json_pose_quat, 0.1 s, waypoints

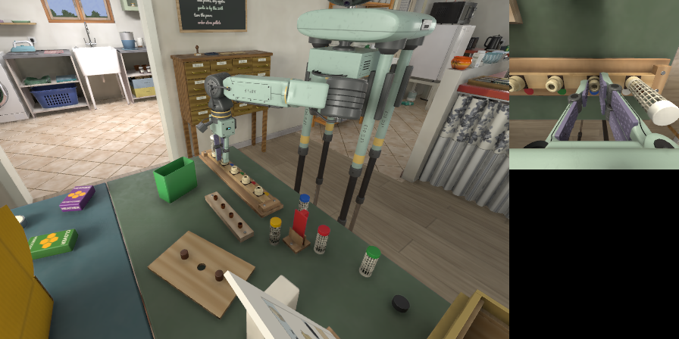R 615 -154 59, 0 0 -100, -19 -98 0, 18. Camera 1077 440 472, -61 -58 -53, -70 72 1
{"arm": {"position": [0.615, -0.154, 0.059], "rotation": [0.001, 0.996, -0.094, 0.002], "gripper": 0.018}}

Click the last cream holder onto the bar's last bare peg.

{"arm": {"rotation": [-0.001, 0.996, -0.093, 0.000], "gripper": 0.028}}
